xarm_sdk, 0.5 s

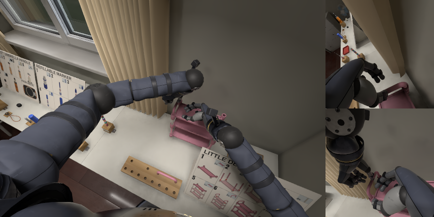R 497 -23 325, 21 79 -58, 97 -25 0, 24, tips 15 27 124, 24 66 125, 6 66 125, -10 40 66, -21 39 59. L 582 38 300, 16 -19 -97, -22 -96 15, 24, tips 15 -27 124, 24 -66 125, 7 -66 125, -10 -40 66, -21 -39 59. Base. Camera 119 13 847, 59 10 -80, 18 -98 0
right.set_servo_cartesian([497.3, -23.4, 324.8, 179.8, -54.5, 75.5])
right.set_gripper_position(211)
right.move_thumb(14.6, 27.1, 123.9)
right.move_index(23.7, 66.1, 125.1)
right.move_middle(5.9, 65.8, 125.0)
right.move_ring(-9.5, 40.1, 66.3)
right.move_little(-21.3, 38.5, 59.5)
left.set_servo_cartesian([581.7, 38.3, 300.3, 171.2, -11.3, -11.4])
left.set_gripper_position(217)
left.move_thumb(15.4, -26.9, 124.0)
left.move_index(23.9, -66.4, 125.2)
left.move_middle(6.8, -66.3, 125.4)
left.move_ring(-9.9, -40.1, 66.0)
left.move_little(-21.3, -38.8, 59.4)
base.move(0.0, 0.0, 0.0)

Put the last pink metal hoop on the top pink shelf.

right.set_servo_cartesian([419.5, -7.9, 325.1, 182.9, -45.2, 74.0])
right.move_thumb(14.7, 27.1, 123.9)
right.move_index(23.7, 65.6, 125.0)
right.move_ring(-9.6, 40.0, 66.2)
right.move_little(-20.8, 38.6, 58.9)
left.set_servo_cartesian([569.0, 50.8, 338.0, 171.4, -15.0, -19.2])
left.set_gripper_position(209)
left.move_thumb(14.8, -27.3, 124.8)
left.move_index(23.9, -66.4, 125.1)
left.move_middle(6.8, -66.4, 125.4)
left.move_ring(-10.0, -40.2, 65.7)
left.move_little(-21.1, -38.9, 59.0)
